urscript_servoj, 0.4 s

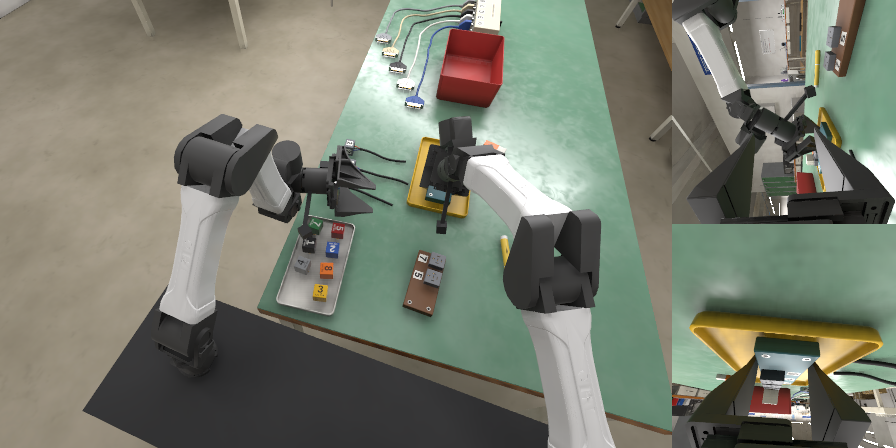R joints 27 65 46 32 104 19, 623 -38 18, 62 5 -78, -7 100 1, 62. L joints 2 46 123 -82 18 95, 452 108 123, 27 -96 2, -3 -2 -100, 75. Camera 20 24 693, 51 19 -84, 34 -94 0
servoj([0.4794, 1.1384, 0.8028, 0.5653, 1.8177, 0.3344]) # right
rq_move(45) # right
servoj([0.0425, 0.8002, 2.1482, -1.4302, 0.3137, 1.6533]) # left
rq_move(0) # left

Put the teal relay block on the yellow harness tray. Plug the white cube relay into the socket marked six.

servoj([0.4785, 1.1316, 0.8087, 0.5723, 1.8141, 0.3338]) # right
rq_move(79) # right
